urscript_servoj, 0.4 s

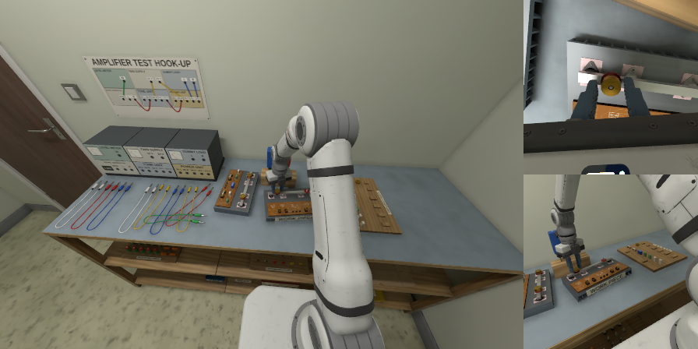R joints -14 36 102 0 41 -9, 585 129 76, 0 0 -100, 38 -93 0, 33. Torso joints 531. Base. Camera 6 157 717, 73 6 -68, 9 -100 0
servoj([-0.2400, 0.6314, 1.7857, 0.0066, 0.7228, -0.1532])
rq_move(179)
set_torso([0.531])
set_base([0.000, 0.000, 0.0000])

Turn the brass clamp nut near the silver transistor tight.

servoj([-0.2403, 0.6324, 1.7824, -0.0008, 0.7273, -0.7024])
set_base([0.000, 0.000, -0.0001])
